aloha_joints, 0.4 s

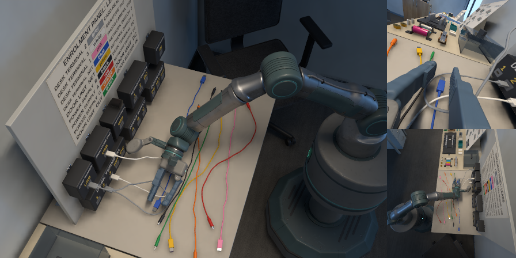R joints -35 52 84 97 54 42, 531 597 50, -8 93 -35, 99 11 8, 33. Torso joints 23. Base. Camera 117 1003 1254, 30 -48 -82, -86 -52 -1
[-0.614, 0.916, 1.465, 1.695, 0.949, 0.727, 0.37, 0.023, 0.000, 0.000, 0.000]

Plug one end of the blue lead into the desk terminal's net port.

[-0.607, 0.927, 1.457, 1.693, 0.950, 0.724, 0.37, 0.023, 0.000, 0.000, -0.001]
